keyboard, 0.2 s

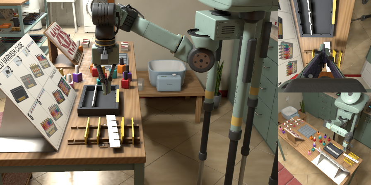R -105 441 1043, 0 100 0, 100 0 5, 0. Base. Camera 562, 0 40 92, 100 -1 0

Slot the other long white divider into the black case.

> d5 f4 s2 k1 q1 j4 z34
